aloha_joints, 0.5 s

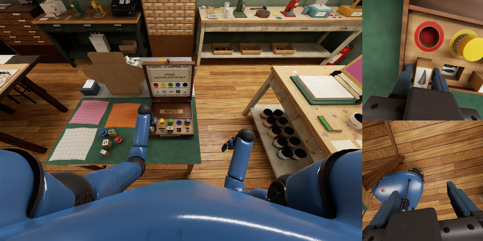R joints 22 -8 114 0 -106 -22, 360 -330 872, 0 0 -100, 0 -100 0, 94. L joints 0 14 84 0 -99 1, 526 215 856, 0 -1 -100, 1 -100 1, 40. Torso joints 745. Base. Head 0 58. Camera 99 0 1657, 53 0 -85, 0 -100 0
[0.003, 0.252, 1.473, 0.007, -1.724, 0.011, 0.43, 0.389, -0.139, 1.984, 0.001, -1.844, -0.389, 1.00, 0.745, 0.000, 0.000, 0.000, 0.001, 1.012]

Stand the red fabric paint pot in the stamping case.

[0.013, 0.252, 1.541, 0.008, -1.791, 0.002, 0.43, 0.389, -0.139, 1.984, 0.001, -1.844, -0.389, 1.00, 0.745, 0.000, 0.000, 0.000, 0.004, 1.012]
